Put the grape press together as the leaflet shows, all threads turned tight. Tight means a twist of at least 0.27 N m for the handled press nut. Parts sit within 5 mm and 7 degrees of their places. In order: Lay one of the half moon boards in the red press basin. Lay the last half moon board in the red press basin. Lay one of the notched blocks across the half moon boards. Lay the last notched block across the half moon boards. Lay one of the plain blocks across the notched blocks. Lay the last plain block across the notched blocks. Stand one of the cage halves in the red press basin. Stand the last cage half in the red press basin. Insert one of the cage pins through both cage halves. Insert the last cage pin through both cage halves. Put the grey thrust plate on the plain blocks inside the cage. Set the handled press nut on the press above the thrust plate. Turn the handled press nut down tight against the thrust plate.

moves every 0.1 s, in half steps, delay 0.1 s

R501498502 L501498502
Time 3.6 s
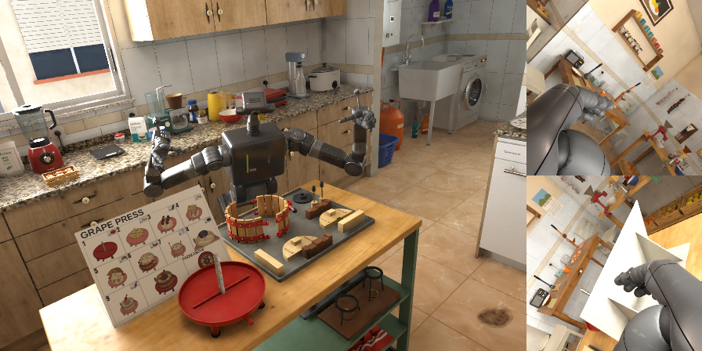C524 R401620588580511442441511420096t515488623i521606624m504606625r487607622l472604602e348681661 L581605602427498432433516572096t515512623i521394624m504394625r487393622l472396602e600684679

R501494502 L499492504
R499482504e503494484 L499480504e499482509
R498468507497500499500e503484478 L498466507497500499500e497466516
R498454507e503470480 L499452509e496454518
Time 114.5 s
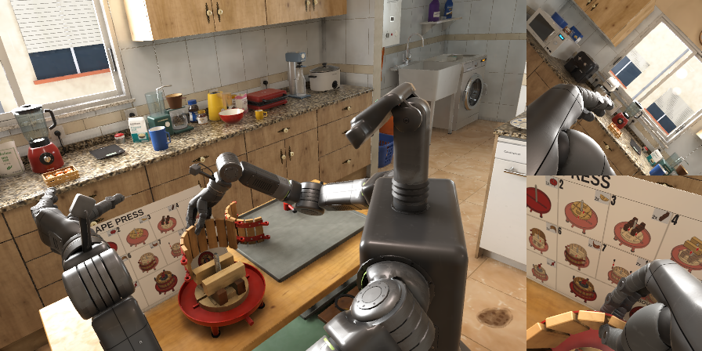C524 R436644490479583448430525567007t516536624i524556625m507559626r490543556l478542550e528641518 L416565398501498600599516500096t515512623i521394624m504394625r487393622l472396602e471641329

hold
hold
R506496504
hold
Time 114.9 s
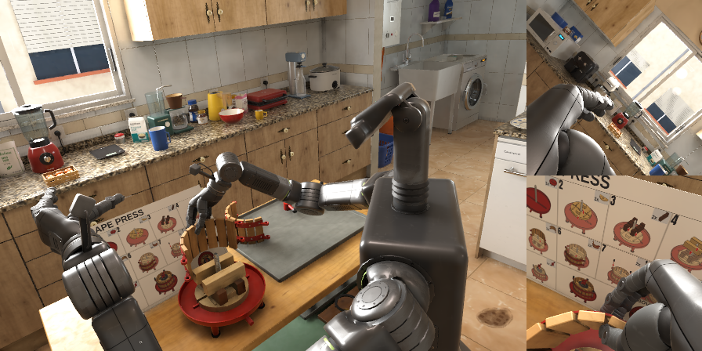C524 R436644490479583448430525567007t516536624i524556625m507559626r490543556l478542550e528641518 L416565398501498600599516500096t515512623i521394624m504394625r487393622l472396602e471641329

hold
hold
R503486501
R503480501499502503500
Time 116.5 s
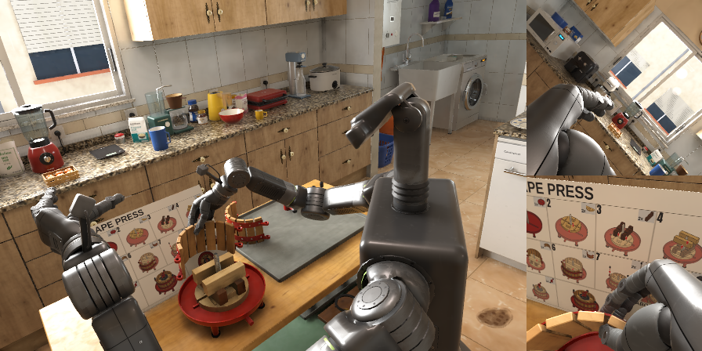C524 R436645491464577448437521574007t516536624i523556625m506558625r490543556l478542550e532647518 L416565398501498600599516500096t515512623i521394624m504394625r487393622l472396602e471641329

R507532495498502490500
R509540495498504490500
R509544495498504490500
R509544495498504490500e506510498
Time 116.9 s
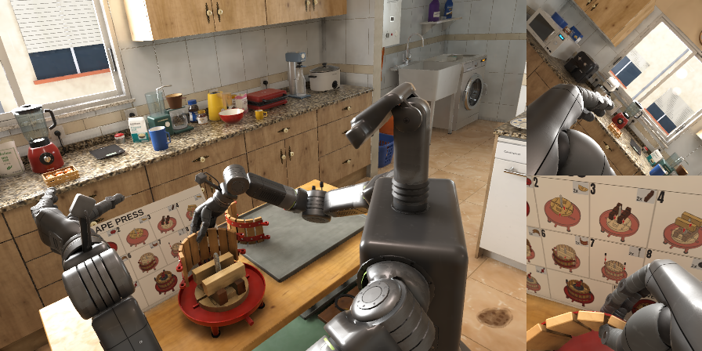C524 R437652490467579448440525576007t516536624i523556625m506558625r490543556l478542550e533649517 L416565398501498600599516500096t515512623i521394624m504394625r487393622l472396602e471641329

R509540495497504491500t502509497
R512534491497504492500
R513524489
R512516487
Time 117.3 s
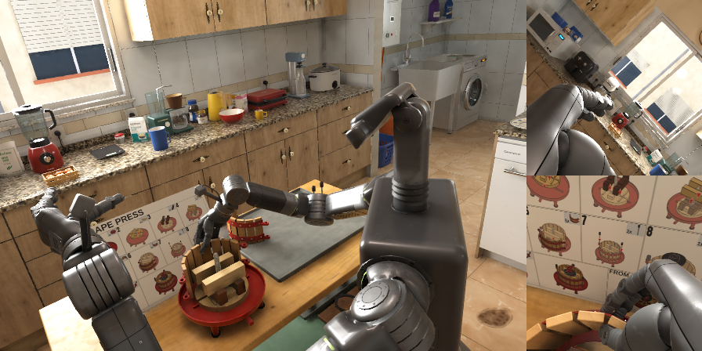C524 R439662488471580448444530577007t515536624i523556625m506558625r490543556l478542550e534652517 L416566398501498600599516500096t515512623i521394624m504394625r487393622l472396602e471641329

R511512490
R509508495
R506504498
hold
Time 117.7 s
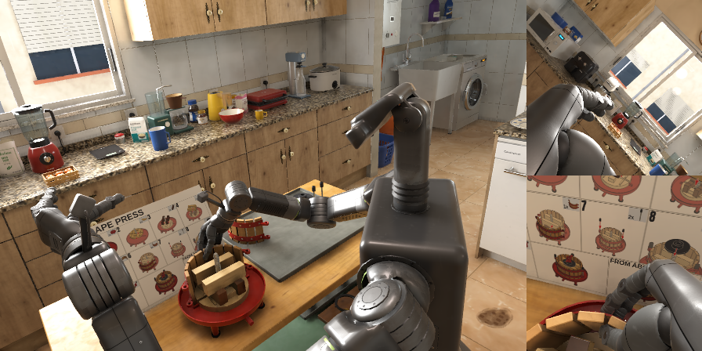C524 R440665486471580448444530577007t515536624i523556625m506558625r490543556l478542550e536654516 L416565398501498600599516500096t515512623i521394624m504394625r487393622l472396602e471641329

hold
hold
R503500501t501505499i500499500m500496499
Rt500501500i500501500m500500501
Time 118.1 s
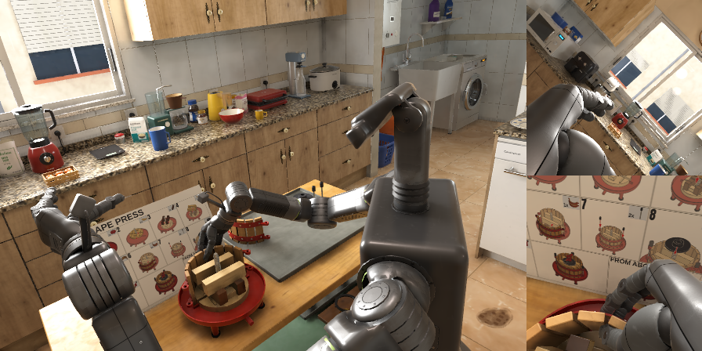C524 R440665486471580448444530577006t515536624i523556625m506558625r490543556l478542550e536654516 L416565398501498600599516500096t515512623i521394624m504394625r487393622l472396602e471641329

R503500501500500500500t500499500m500501500
Rt500499500i500502500m500502500
Rt500498499i500503500m500503499
Rt500498500i500504500m500503500
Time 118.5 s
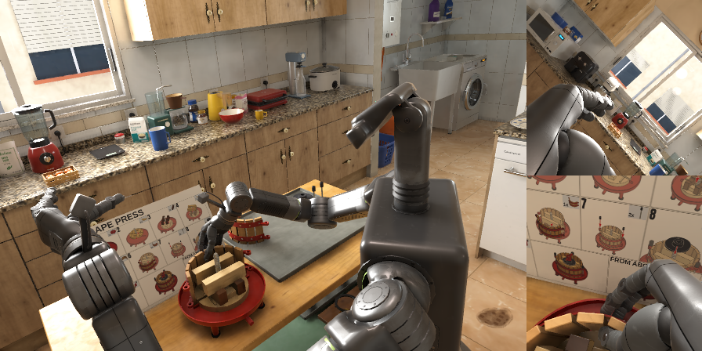C524 R441665486471580448444530577009t515533624i523557625m506559625r490543556l478542550e536654516 L416565398501498600599516500096t515512623i521394624m504394625r487393622l472396602e471641329

Rt500491500i500511500m500508500r500498504l500498503
Rt500491500m500508500l500499503
Rt500494500r500498507l501498506
Rr500500504l501499503
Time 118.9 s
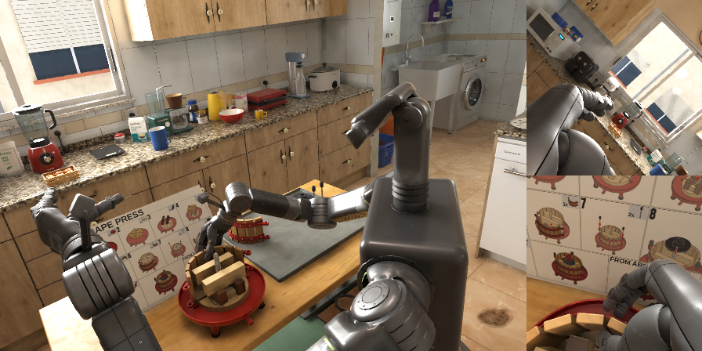C524 R440666486471580448444530577022t515528624i523564625m506565625r490542557l478541552e536654516 L416566398501498600599516500096t515512623i521394624m504394625r487393622l472396602e471641329

Rr500500504l501498503
Rr500500502l501499503
R502488499r500500502
R502472499r500500502l500500502
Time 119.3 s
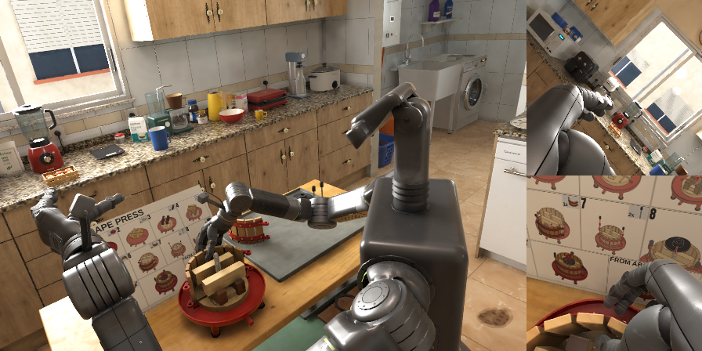C524 R440666486471580448444530577030t515524624i523569625m506569625r490541563l479539557e536654516 L416565398501498600599516500096t515512623i521394624m504394625r487393622l472396602e471641329

R502456506502494499500
R504450518504486494500r500499501l500500501
R507450531509478490500r500499501
R508454540512470487500
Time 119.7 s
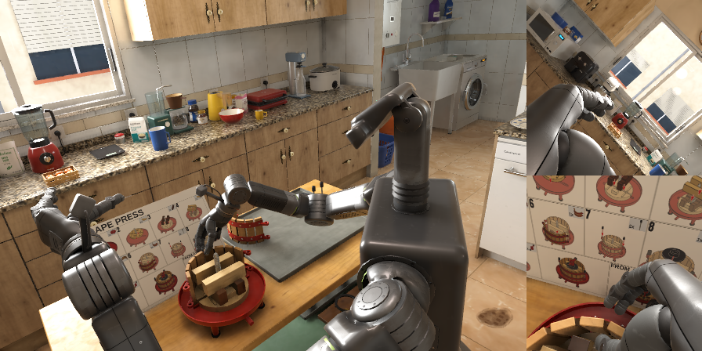C524 R441659487475582448441530575030t515524624i523569625m506569625r490541565l479539559e534650517 L416565398501498600599516500096t515512623i521394624m504394625r487393622l472396602e471641329

R507462542514466486500
R507472544516466486500
R507480542517466488500
R509482543517466488500
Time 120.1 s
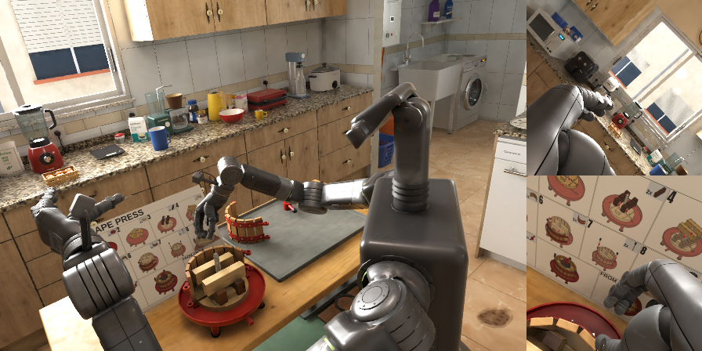C524 R442652496494588453429529564030t515524624i523569625m506569625r490540566l479539560e530641520 L416565398501498600599516500096t515512623i521394624m504394625r487393622l472396602e471641329

R509484542517466489500
R509486542517466489500
R509486542518466491500
R509484542520466491500
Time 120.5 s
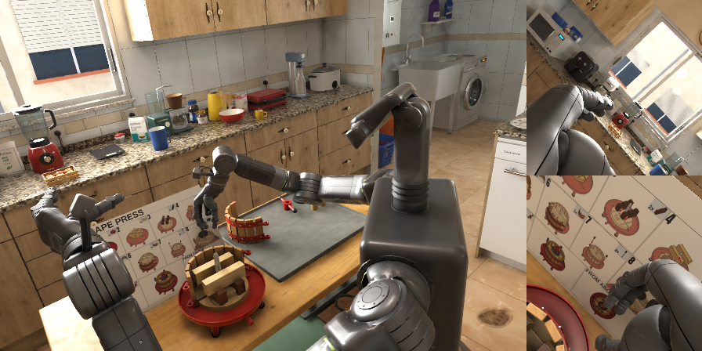C524 R444649505512593465417529548030t515524624i523569625m506569625r490540566l479539560e529633522 L416565398501498600599516500096t515512623i521394624m504394625r487393622l472396602e471641329

R510484541521466493500
R510484539519466495500
R510486541519464495500
R510486539521466494500
